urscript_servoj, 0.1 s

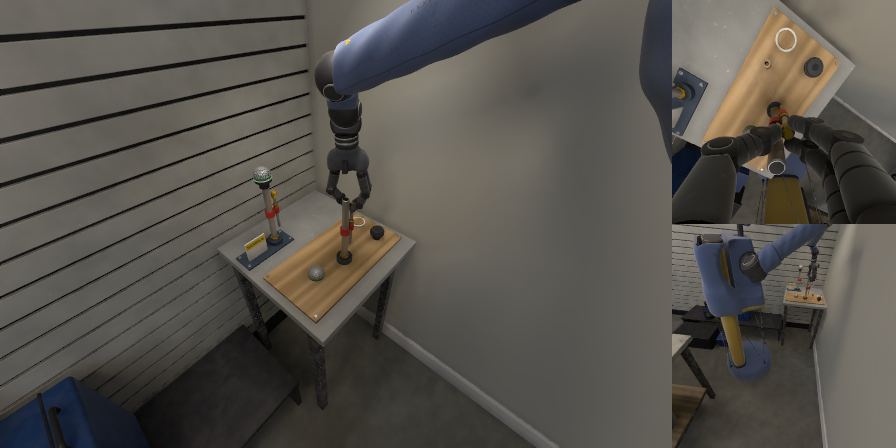R joints 122 1 -126 90 -60 32 -94, 781 104 995, 0 -8 -100, 0 -100 8, 3, tips 0 -13 176, 15 13 178, -15 11 177. Torso joints 638. Base. Head 11 40. Camera 141 15 1463, 75 15 -65, 20 -98 0
servoj([2.1379, 0.0113, -2.1936, 1.5677, -1.0480, 0.5638, -1.6362])
rq_move(250)
set_thumb([0.000, -0.013, 0.176])
set_index([0.015, 0.013, 0.178])
set_middle([-0.015, 0.011, 0.177])
set_torso([0.638])
set_base([0.000, 0.000, 0.0000])
set_head([0.2003, 0.7016])

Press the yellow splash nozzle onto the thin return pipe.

servoj([2.1223, 0.0110, -2.1968, 1.5692, -1.0409, 0.5466, -1.6317])
rq_move(255)
set_thumb([0.000, -0.004, 0.172])
set_index([0.015, 0.002, 0.173])
set_middle([-0.015, 0.007, 0.176])
set_base([0.000, 0.000, 0.0002])
